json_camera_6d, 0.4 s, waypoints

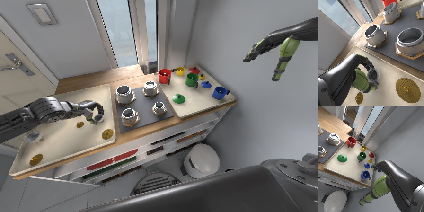R 335 -129 349, 0 64 77, -20 -75 62, 96, tips 15 -12 123, 21 106 124, 4 106 125, -13 107 122, -28 104 102. L -313 57 545, 1 63 78, -11 77 -63, 43, tips 15 -16 125, 23 -74 125, 6 -74 125, -10 -40 64, -21 -39 58. Base. Camera 500, 0 -64 -77
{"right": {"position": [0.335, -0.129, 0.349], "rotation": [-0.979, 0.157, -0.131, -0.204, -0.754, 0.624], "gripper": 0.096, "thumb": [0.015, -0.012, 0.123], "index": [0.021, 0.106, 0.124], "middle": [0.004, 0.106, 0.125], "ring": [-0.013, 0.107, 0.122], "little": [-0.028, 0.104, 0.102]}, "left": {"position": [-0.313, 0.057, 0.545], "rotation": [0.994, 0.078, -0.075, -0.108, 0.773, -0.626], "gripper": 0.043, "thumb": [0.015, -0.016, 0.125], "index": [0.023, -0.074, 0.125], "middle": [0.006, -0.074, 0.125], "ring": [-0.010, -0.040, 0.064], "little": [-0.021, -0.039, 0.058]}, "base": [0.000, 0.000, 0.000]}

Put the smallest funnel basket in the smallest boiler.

{"right": {"position": [0.335, -0.129, 0.349], "rotation": [-0.979, 0.156, -0.131, -0.204, -0.754, 0.625], "gripper": 0.096, "thumb": [0.015, -0.012, 0.123], "index": [0.021, 0.106, 0.124], "middle": [0.004, 0.106, 0.125], "ring": [-0.013, 0.107, 0.122], "little": [-0.028, 0.104, 0.102]}, "left": {"position": [-0.313, 0.048, 0.536], "rotation": [0.994, 0.079, -0.075, -0.108, 0.773, -0.626], "gripper": 0.026, "thumb": [0.016, -0.019, 0.124], "index": [0.023, -0.072, 0.125], "middle": [0.006, -0.071, 0.125], "ring": [-0.010, -0.041, 0.062], "little": [-0.021, -0.040, 0.056]}, "base": [0.000, 0.000, 0.000]}
